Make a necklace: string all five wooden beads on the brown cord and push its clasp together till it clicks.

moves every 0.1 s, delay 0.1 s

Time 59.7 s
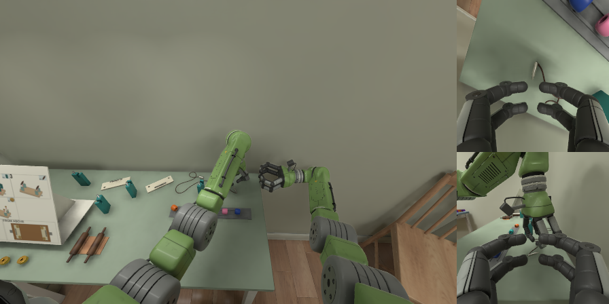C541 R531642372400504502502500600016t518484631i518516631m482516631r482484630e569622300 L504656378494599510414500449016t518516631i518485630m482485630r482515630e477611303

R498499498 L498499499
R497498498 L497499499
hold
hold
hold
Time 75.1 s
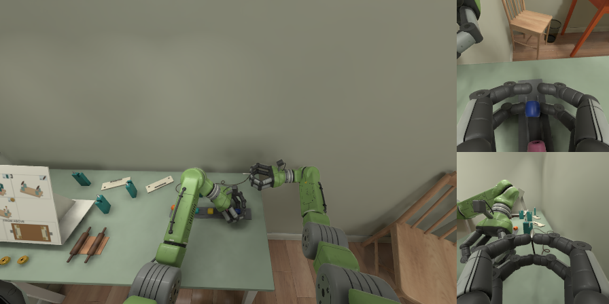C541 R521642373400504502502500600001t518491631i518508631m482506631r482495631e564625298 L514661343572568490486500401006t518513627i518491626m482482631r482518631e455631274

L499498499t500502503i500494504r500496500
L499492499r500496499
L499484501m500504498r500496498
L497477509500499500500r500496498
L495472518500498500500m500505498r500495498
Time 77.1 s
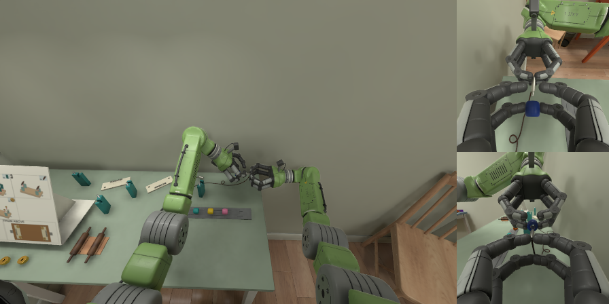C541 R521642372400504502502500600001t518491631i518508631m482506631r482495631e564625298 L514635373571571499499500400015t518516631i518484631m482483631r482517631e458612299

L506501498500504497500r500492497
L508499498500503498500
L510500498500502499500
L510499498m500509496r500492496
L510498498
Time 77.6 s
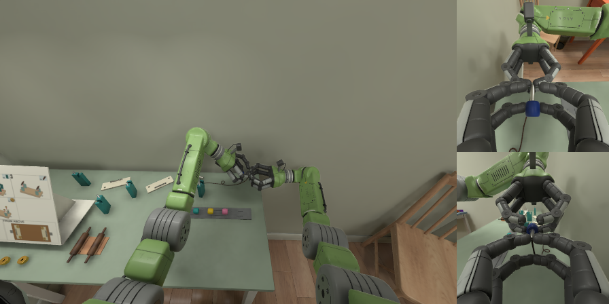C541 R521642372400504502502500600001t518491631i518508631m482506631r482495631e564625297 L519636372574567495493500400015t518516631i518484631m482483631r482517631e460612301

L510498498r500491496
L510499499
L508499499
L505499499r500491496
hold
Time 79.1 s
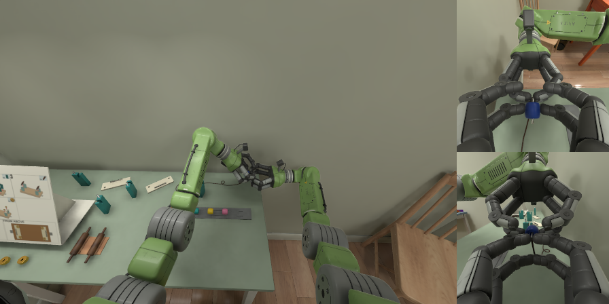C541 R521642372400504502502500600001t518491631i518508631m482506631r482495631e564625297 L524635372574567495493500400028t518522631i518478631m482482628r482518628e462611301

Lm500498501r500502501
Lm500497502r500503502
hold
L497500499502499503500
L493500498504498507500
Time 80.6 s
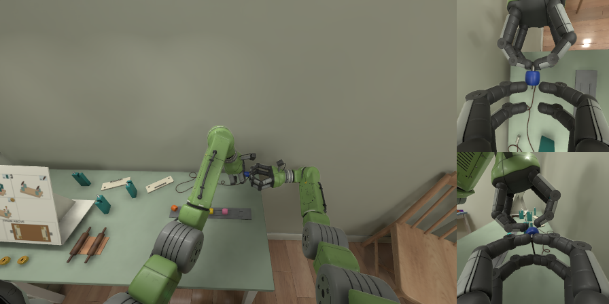C541 R521642372400504502502500600001t518491631i518508631m482506631r482495631e564625298 L511638372527593526499527404014t518515631i518485631m482485631r482515631e468614292

L496502500507496514500t500498498i500505497m500505497r500495497
L497502500506497511500t500495497i500510495m500510495r500490495
L499500500504498507500t500491495i500514492m500514492r500486492
L501500499502499504500t500500501i500499501m500499501r500501501
L501500499i500492504m500494504r500507504
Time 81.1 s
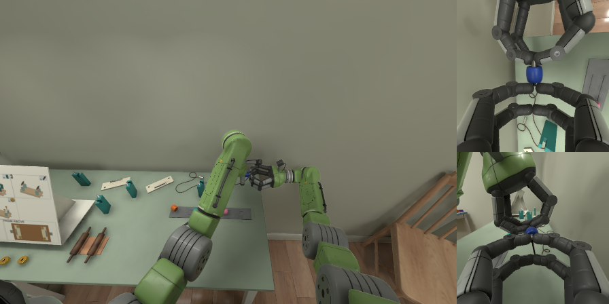C541 R521642372400504502502500600001t518491631i518508631m482506631r482495631e564625298 L509639373506593537498537407000t518510627i518494626m482493626r482506626e474616289

Lt500504504i500490506
Lt500501501i500494503
Lt500497501i500502501m500502501r500498501
Lt500493499i500506499m500505500r500495500
Lt500494500m500505500
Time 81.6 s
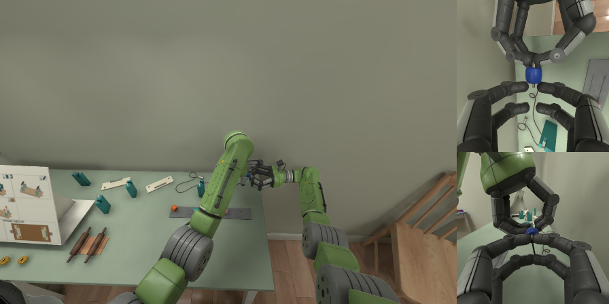C541 R521642372400504502502500600001t518491631i518508631m482506631r482495631e564625298 L509639373505593537497537407009t518512631i518487631m482489631r482512631e474616289

Lt500495500i500505500m500505500r500495500
Lt500501500i500505500m500505500r500495500
Lt500499498i500503498m500502498r500498498
Lt500496496i500508494m500507495r500493495
Lt500491494i500511491m500512491r500488491
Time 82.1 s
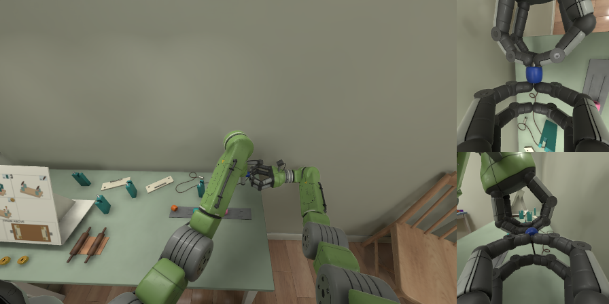C541 R521642372400504502502500600001t518491631i518508631m482506631r482495631e564625298 L509639373505593537497537407000t518509630i518492631m482494631r482507630e474616289

Li500512492m500512492r500488492
Lt500492496i500511494
Rt500506496i500491494m500491494r500509494 Lt500496499i500507497m500508496r500492496
Rt500500498i500499497m500500497r500500497 Lt500498500i500503499m500504498r500496498
Rt500496499i500505499m500507499r500493499
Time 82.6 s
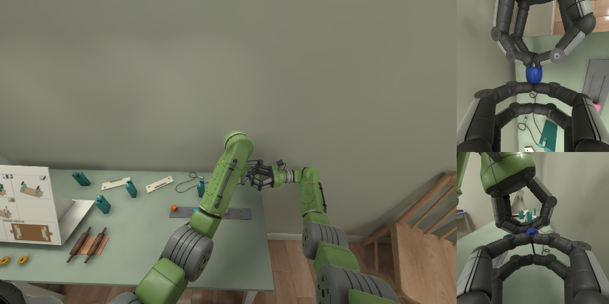C541 R521642372400504502502500600001t518490631i518508631m482506631r482494631e564625298 L509639373505593537497537407000t518506630i518493630m482494629r482506629e474616289

Rt500496500i500506500m500508500r500492500
Rt500496501i500507501
Ri500503501 Lr500496498
Ri500501500
Rt500498500i500502500m500502500r500498500 L500499499501500501500
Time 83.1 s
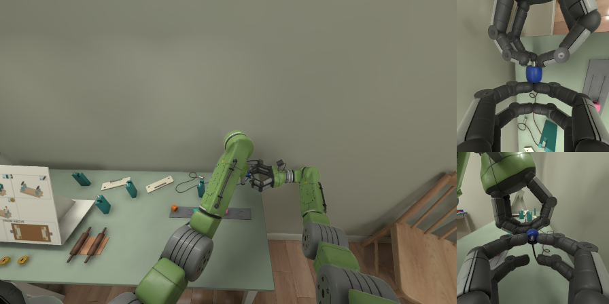C541 R521642372400504502502500600012t518486631i518514631m482513631r482487631e564625298 L509639373505593537497537407000t518507630i518493630m482494630r482506630e474616289

Rt500493500i500507500m500508500r500492500 L500497499501500504500
Rt500491500i500510500m500510500r500490500 L500495499500500507500
Ri500508500 L501493499500500511500
L501492499501500516500
L502491498501500518500e521491505
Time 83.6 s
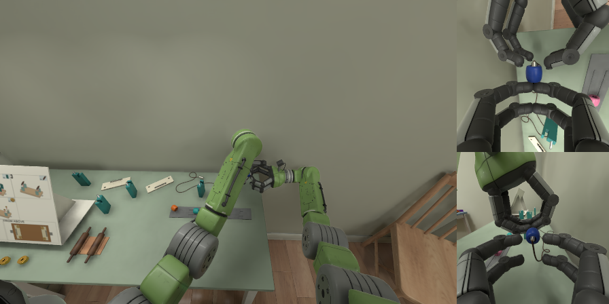C541 R521642372400504502502500600028t518478631i518522631m482522631r482478631e564625298 L510638374496593537493537407000t518507630i518493630m482494630r482506630e478614290

L502490498501500518500
L502491499501500518500
L503491499502500519500
L504491498501500519500
L504491498501500518500
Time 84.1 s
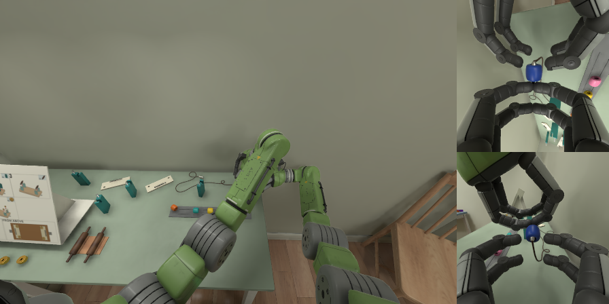C541 R521641372400504502502500600031t518477631i518523631m482524631r482476631e564625297 L510632373462584539480534408000t518507630i518493630m482494630r482506630e488608292

L504492498501500516500
L503494498501500515500
L502495498501500511500
L501497499501500506500
L499499499501500500500
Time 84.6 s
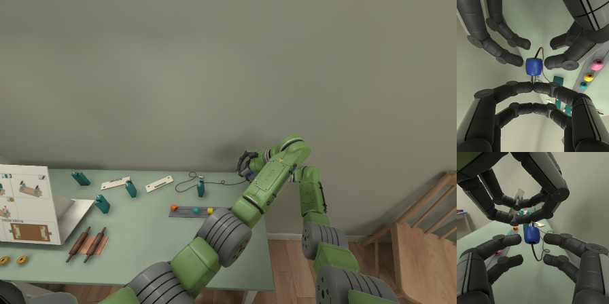C541 R521641372400504502502500600031t518477631i518523631m482524631r482476631e564625297 L512629373442571540472529408000t518507630i518493630m482494630r482506630e496602293

L497501499500500495500
L495503499499500489500
L494505499499500485500
L493506499500500483500
Rt500504500i500497500m500497500r500503500 L494506499500500483500
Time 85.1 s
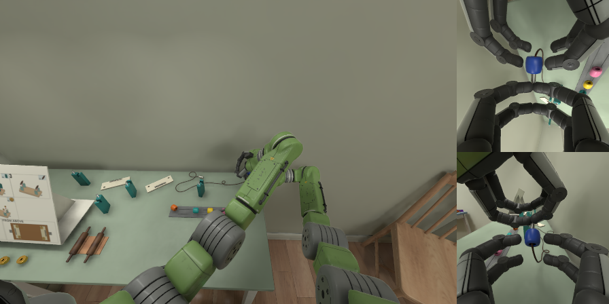C541 R521641372400504502502500600031t518477631i518523631m482524631r482476631e564625297 L511631373454580539477532408000t518507630i518493630m482494630r482506630e493604292

Rt500506500i500495500m500495500r500505500 L495506499499500483500
Ri500495500m500495500r500505500 L496507499499500483500
Ri500495500m500495500r500505500 L495506499499500483500
Rt500502500i500495500m500495500r500505500 L495506499499499483500
Rt500497500i500499500m500499500r500501500 L496504498499498484500
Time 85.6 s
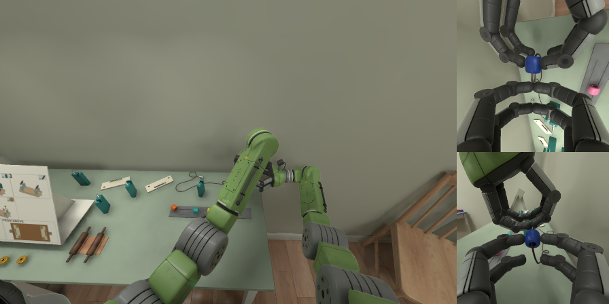C541 R521641372400504502502500600020t518482631i518518631m482518631r482482631e564625298 L510635373481590539488537408000t518507630i518493630m482494630r482506630e483610291

Rt500501498i500494497m500495497r500505497 L497503498500498487500
Rt500505496i500489494m500491495r500509495 L497502498500499491500
Rt500509495i500486492m500487493r500513493e500497502 L498501499500499494500e494506502
Rm500491495r500509495
Rt500511496i500486493m500492497r500508497 L499500499500500499500
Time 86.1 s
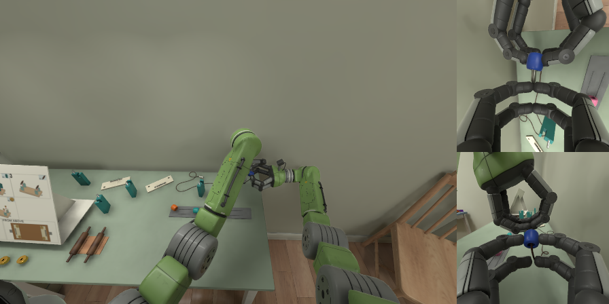C541 R521641372400504502502500600017t518482629i518515630m482507626r482493626e564625298 L509637373497593538497538407000t518507630i518493630m482494630r482506630e477614290

hold
Rt500510496i500486494m500495499r500505499
Rt500508497i500487495m500497500r500503500
Ri500488495m500498500r500502500
Rt500506498i500490497m500499501r500501501
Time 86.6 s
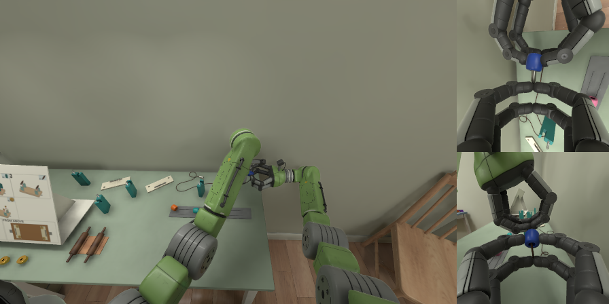C541 R521641372400504502502500600017t518483630i518516631m482507627r482493627e564625298 L509637373497593538497538407000t518507630i518493630m482494630r482506630e477614289

Ri500491497m500500501r500500501
Rt500505498i500492497m500501501r500499501
Rt500505499i500492497 Li500505497m500505498r500495498
Rt500504499i500494498m500503501r500497501
Rt500500499i500500498m500508501r500492501 Lt500496498i500507496m500506497r500494497
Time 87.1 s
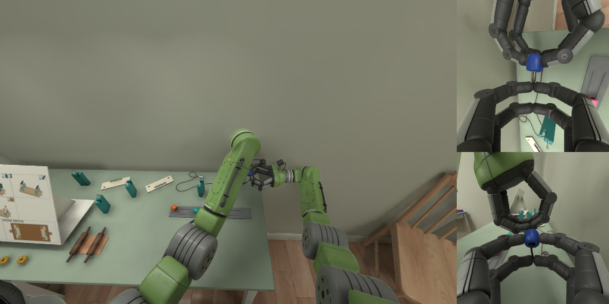C541 R521641372400504502502500600017t518483631i518516632m482508629r482492629e564625298 L509637373497593538497538407000t518507630i518493630m482494630r482506630e477614289

Rt500495500i500505499m500514502r500486502 Li500508495m500507496r500493496
Rt500494500i500507498m500514501r500486501 Lt500495497m500508495r500492495
Rt500494501i500507499 Li500509494m500509495r500491495
Rt500497499i500504499
Ri500502500 Lt500494496i500511493m500511494r500489494
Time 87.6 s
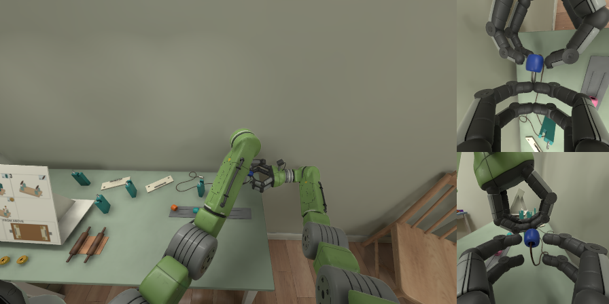C541 R521641372400504502502500600030t518476632i518523630m482523630r482477630e564625298 L509637373497593538497538407000t518507630i518493630m482494630r482506630e477614289

hold
Lt500493496i500513492m500512493r500488493
Lt500492495i500513491m500513492r500487492
L499498499500500502500
L500497499500500504500t500491495i500514491m500514491r500486491
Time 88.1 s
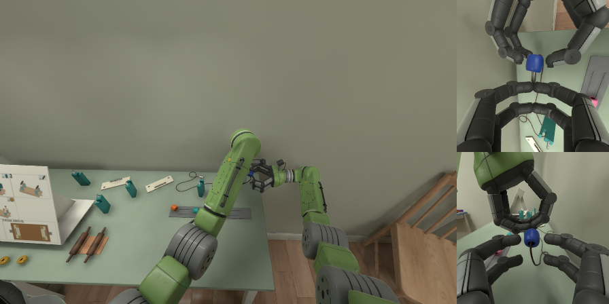C541 R521641372400504502502500600032t518476630i518524630m482524630r482476630e564625298 L509637373497593538497538407000t518506630i518493630m482495630r482506630e477614289

L500495499500500509500
L500493499500500514500
L501491499500500516500
L502491498501500517500
L501491498501500517500
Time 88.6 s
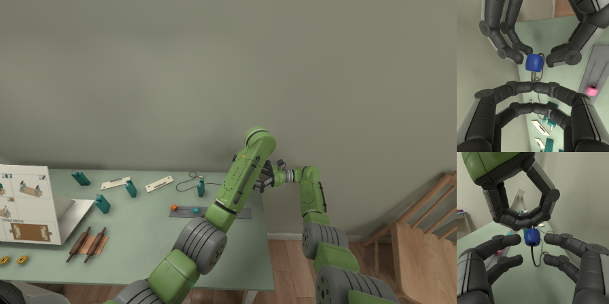C541 R521641372400504502502500600032t518476630i518524630m482524630r482476630e564625298 L509634373477590537489536407000t518506631i518493631m482495630r482506630e483610291

L501491499501500518500
L501492499500500518500
L502493498500500517500
L502492499501500517500
L502492499501500517500
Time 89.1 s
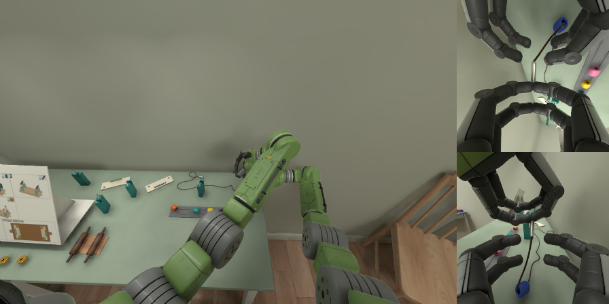C541 R521641372400504502502500600032t518476630i518524630m482524630r482476630e564625298 L510630373450578538478531407000t518506631i518493631m482495630r482506630e492604293

L502493498501500517500
L501494498501500517500
L501495498500500516500
L501495499500500515500
L501496499501500511500
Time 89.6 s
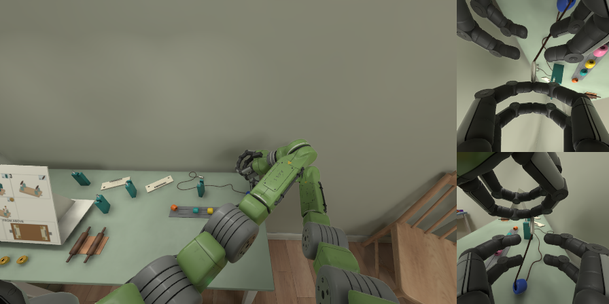C541 R521641372400504502502500600032t518476630i518524630m482524630r482476630e564625298 L510626373428558538470523408000t518506631i518493631m482495630r482506630e500599294

L500497498501500507500
L499498498500500504500
hold
Li500515489
hold
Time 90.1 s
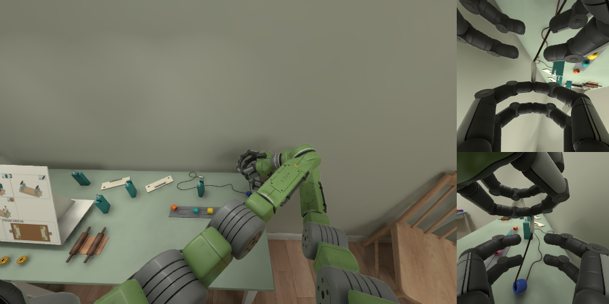C541 R521641372400504502502500600032t518476630i518524630m482524630r482476630e564625297 L511625373423551538468520408000t518506631i518493631m482495630r482506630e504596295

hold
L498500499500500498500
L498500499500500495500
L497502499500500491500
L496503498500500486500
L495504498500500483500
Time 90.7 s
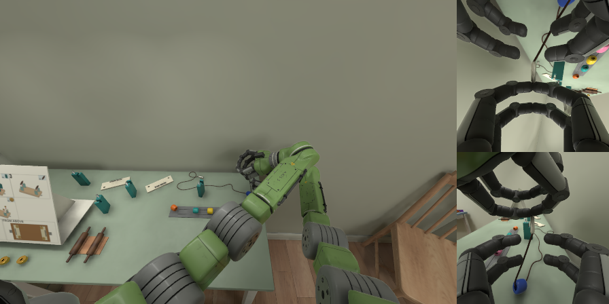C541 R521641372400504502502500600032t518476630i518524630m482524630r482476630e564625297 L510626373428558538470523408000t518506631i518493631m482495630r482506630e502597294

L495504499500500483500
L496505499500500483500
Rt500502500 L497506499499500483500
Rt500506500i500495500m500495500r500505500e501497502 L496506499499500482500e484512500
L496506499500500482500
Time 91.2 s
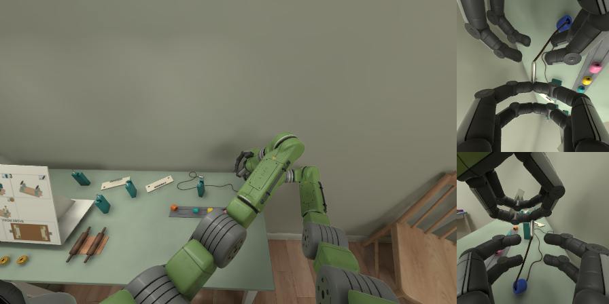C541 R521641372400504502502500600031t518477630i518524630m482524630r482476630e564625298 L510630373450578538478531408000t518506631i518493631m482495630r482506630e494603293

L496506499500500482500
Rt500502500i500495500m500495500r500505500 L496507499499500483500
Ri500495500m500495500r500505500 L496507499499500483500
Rt500502500r500504500 L497507499500500483500
Rt500503500 L498506499500500483500
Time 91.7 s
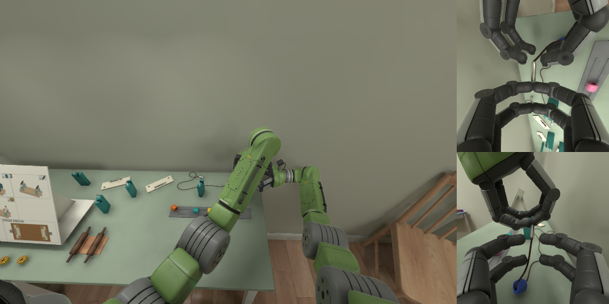C541 R521641372400504502502500600018t518482630i518516630m482516630r482484630e564625298 L509634373477590538489536407000t518506631i518493631m482495630r482506630e484609291

Rt500501499i500496498m500496498r500504498 L498505499500500485500
Rt500501500i500500501m500500501r500500501 L498504499500500488500
Rt500501499i500496499m500496499r500504499 L498503499500500492500
Rt500501501i500501501m500502501r500498501 L498502499499500496500
Ri500501500
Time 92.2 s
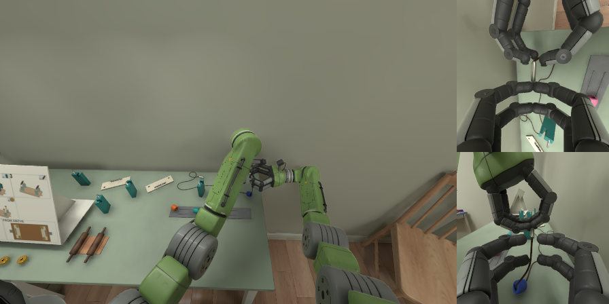C541 R521641372400504502502500600012t518485630i518513630m482513630r482487630e564625298 L509637373497593538497538407000t518506631i518493631m482495630r482506630e477614289

hold
hold
L500499499500499499500
L500500499500499498500
L499500499500499498500
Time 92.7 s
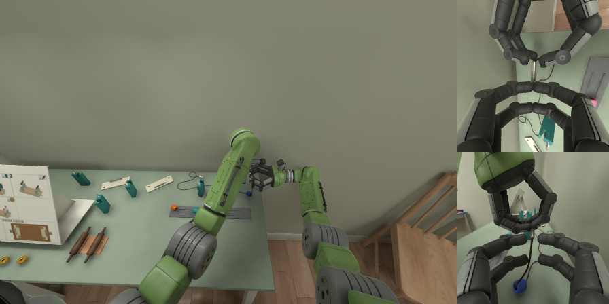C541 R521641372400504502502500600013t518485631i518515630m482515630r482485630e564625298 L509637373498593537498537407000t518506631i518493631m482495630r482506630e477614290

hold
L499499499
hold
Rt500503500i500498500m500497500r500503500
Rt500505500i500495500m500495500r500505500
Rt500505500
Rt500504500i500495500m500495500r500505500
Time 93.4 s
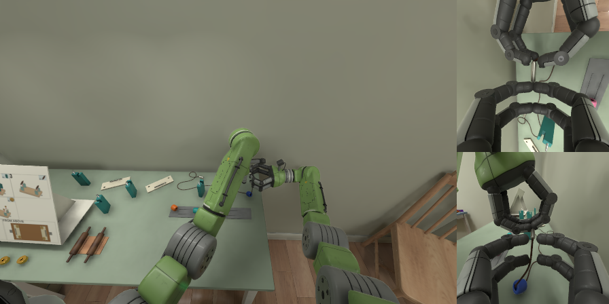C541 R521641372400504502502500600008t518488631i518512630m482512631r482488631e564625298 L509637373499593537499537407000t518506631i518493631m482495630r482506630e476614290

Rt500504500i500495500m500495500r500505500
Ri500495500m500495500r500505500
Rt500499500i500501500m500495500r500505500
Ri500500499m500495500r500505500
Rm500494499r500506499
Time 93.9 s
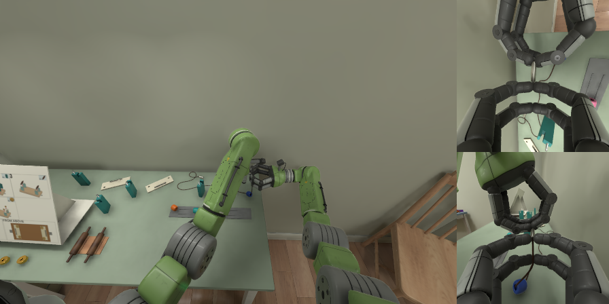C541 R521641372400504502502500600002t518491631i518509631m482507631r482493632e564625298 L509637373499593537499537407000t518506631i518493631m482495630r482506630e476614290

Rt500501499i500499499m500498498r500502498
Rt500504497i500494497m500493495r500507495
Rt500505498
Rt500504498
Rt500504498i500493497m500492496r500508496
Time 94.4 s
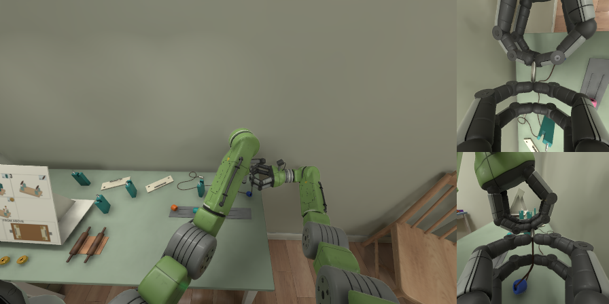C541 R521641372400504502502500600002t518491630i518509630m482507631r482493631e564625298 L509637373499593537499537407000t518506631i518493631m482495630r482506630e476614290

Rt500505497i500492496m500492495r500509495
Rm500491495
Ri500491495m500490494r500510494
Rt500506496i500490494m500489494r500511494 Lt500494496i500512492m500511493r500489493
Lt500498499i500504498m500504498r500496498
Rt500507495i500488493m500488493r500512493 Lt500501500i500499500m500499500r500501500
Lt500502500
Rt500508495i500487492m500487492r500513492 Lt500502500i500498500m500498500r500502500
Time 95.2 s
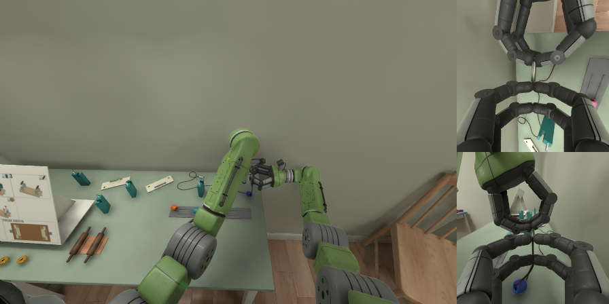C541 R521641372400504502502500600001t518491631i518509631m482506630r482494630e564625298 L509637373499593537499537407000t518506631i518493631m482494630r482506630e476614290

Lt500503500i500497500m500498500r500502500
Lt500506500i500494500m500494500r500505500
Lt500511500i500489500m500489500r500511500
Lt500513500i500487500m500486500r500513500
Lt500509500i500490500
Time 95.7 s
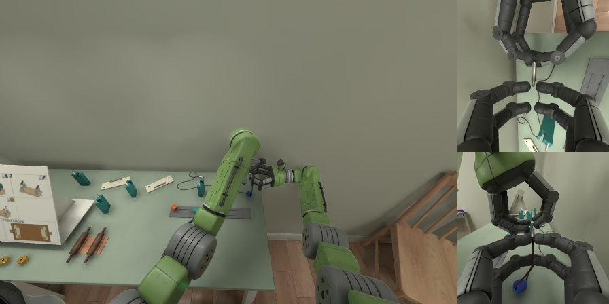C541 R521641372400504502502500600001t518492631i518509631m482505630r482495630e564625298 L509637373499593537499537407007t518511631i518489631m482490631r482510631e476614290

Lr500506500
hold
hold
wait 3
L498498498
L493494496
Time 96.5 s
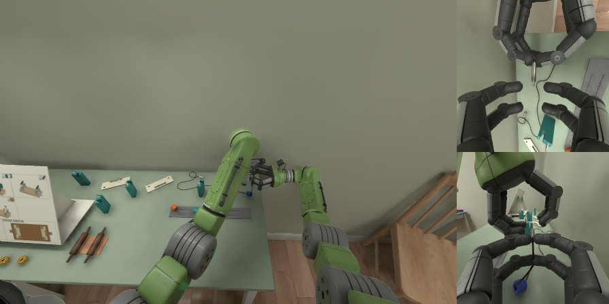C541 R521641372400504502502500600001t518492631i518509631m482505630r482495630e564625298 L509637373499593537499537407029t518522631i518477631m482477631r482522631e476614290

L489490494500500499500
L488492489497502494500
L490495485495503489500
R495499499 L492501483493504486500
R491499499 L493504482492504485500
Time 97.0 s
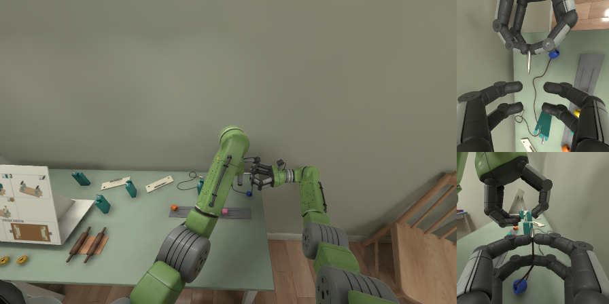C541 R521641372400504502502500600001t518492631i518509631m482505630r482495630e564625298 L505634369507594534500534406029t518522631i518477631m482477631r482522631e472614287

R489499499 L493508482492505484500
R490498499 L494511482492505484500
R491498499e498499501 L494513482492505484500e482512493
R492499499 L494514482492505484500
R494500499 L494517482492505484500
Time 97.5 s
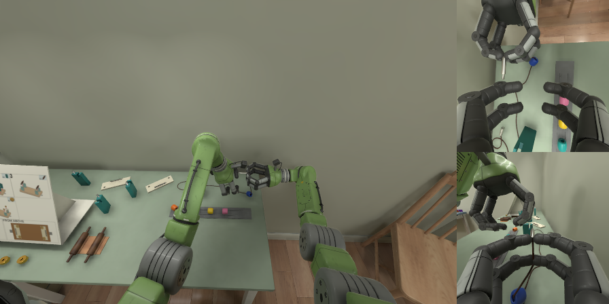C541 R517641373400504501501500600001t518492631i518509631m482505630r482495630e562626297 L503639359536591519499520402029t518522631i518477631m482477631r482522631e462618282

L494518482492504484500
L494519481492504485500
L495519480492505485500
L496518481492505485500
L496516483494504487500
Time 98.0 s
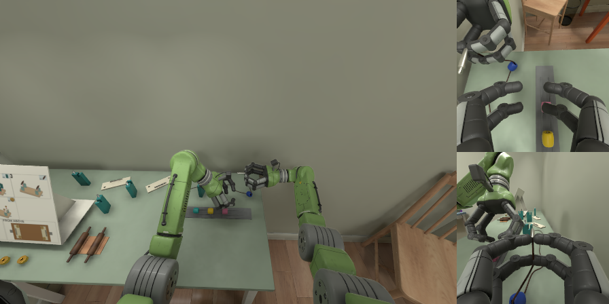C541 R515641373400504502502500600001t518492631i518509631m482505630r482495630e561626297 L502648349562579502495507400029t518522631i518477631m482477631r482522631e454625275

L497512487496502491500
L498508491497502494500
hold
hold
L500499499
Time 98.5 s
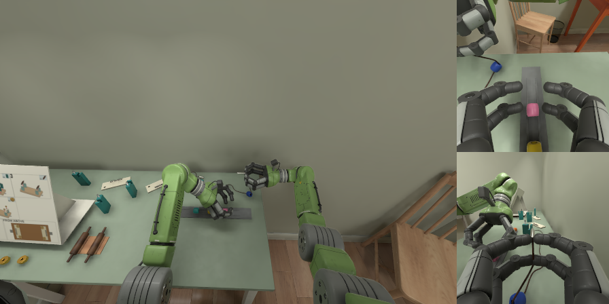C541 R515641373400504502502500600001t518492631i518509631m482505630r482495630e561626297 L501654344573568494491501400029t518522631i518477631m482477631r482522631e451628272

hold
L500500499
L500504499500498500500
L499509499500496500500
L499512499499496500500
L500513499
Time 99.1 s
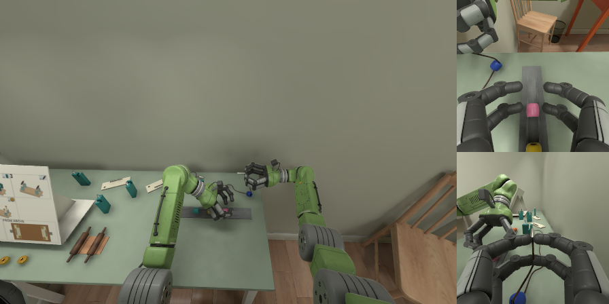C541 R515641373400504502502500600001t518492631i518509631m482505630r482495630e561626297 L501656344573568496494501400029t518522631i518477631m482477631r482522631e451629271

L500511499500499500500
L500509499
L499505499
hold
hold
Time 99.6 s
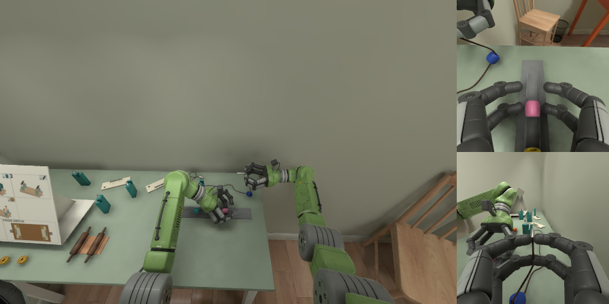C541 R515641373400504502502500600001t518492631i518509631m482505630r482495630e561626297 L501661344573568497496500400029t518522631i518477631m482477631r482522631e451631269

Lt500496500i500503500m500503500r500497500
Lt500494500i500505500m500505500r500495500
Lt500494500i500505500m500505500
Li500505500m500505500r500495500
Lt500501499i500502499m500502499r500498499
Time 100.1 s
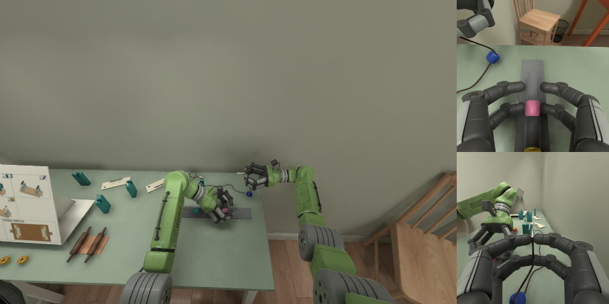C541 R515641373400504502502500600001t518492631i518509631m482505630r482495630e561626297 L501661344573568497496500400019t518517631i518482631m482481631r482518631e451631269

Lt500500498i500505497m500505497r500495497
Lt500497497i500507495m500508495r500491495
Li500508496m500510495r500490495
L500499499
Li500502499
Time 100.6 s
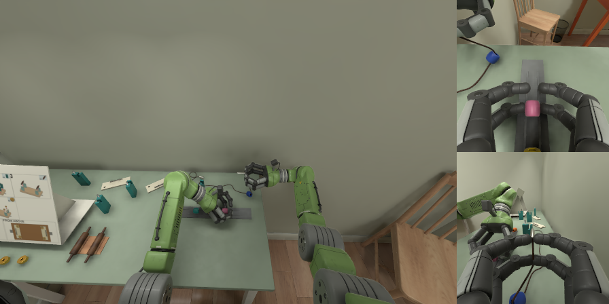C541 R515641373400504502502500600001t518492631i518509631m482505630r482495630e561626297 L501661344573568497496500400009t518514628i518490626m482482630r482518630e451631269

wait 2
Lt500502503i500494505m500502500r500498500
Lm500503500r500497500
hold
Li500497501m500504500
Lr500496499
